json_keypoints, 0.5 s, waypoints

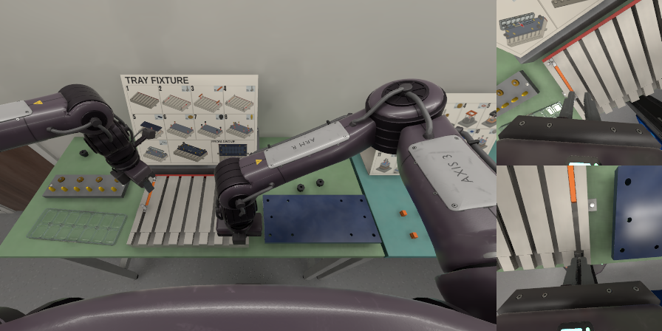R 309 24 65, 0 0 -100, 0 -100 0, 6. L 436 306 137, 0 0 -100, -57 -82 0, 18. Base. Head 0 54. Camera 129 3 667, 58 0 -81, 0 -100 0
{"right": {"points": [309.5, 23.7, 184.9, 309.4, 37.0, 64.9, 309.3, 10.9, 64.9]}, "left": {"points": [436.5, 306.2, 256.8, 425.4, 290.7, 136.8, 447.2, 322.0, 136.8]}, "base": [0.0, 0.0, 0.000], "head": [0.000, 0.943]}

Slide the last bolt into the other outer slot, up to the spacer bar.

{"right": {"points": [319.6, 24.2, 184.2, 319.5, 33.7, 64.1, 319.6, 13.7, 64.2]}, "left": {"points": [437.3, 305.4, 256.8, 425.4, 290.2, 136.9, 447.2, 321.6, 136.8]}, "base": [0.0, 0.2, 0.000]}
